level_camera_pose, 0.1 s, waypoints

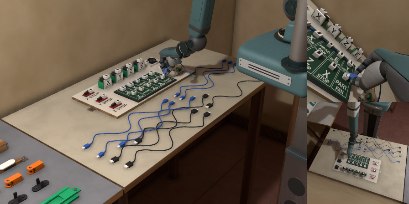R 47 812 1727, -12 97 23, -70 -24 67, 0, tips 14 36 124, 16 58 126, 6 45 63. Base. Camera 867, 0 49 87, 100 1 0
R512703682488597523430476567000t500500500i500500500m500500500 B500500500

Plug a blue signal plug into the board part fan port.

R511704681490597520429479567000t501513496i502486495 B500500501
